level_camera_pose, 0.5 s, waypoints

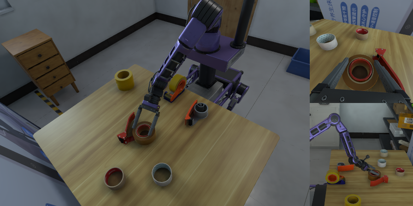R -141 713 479, -41 57 -71, -87 0 50, 80. Camera 780, -8 74 67, 99 11 0
R465678370459557429413500550080

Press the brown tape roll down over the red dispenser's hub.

R465681369459557429414500550080
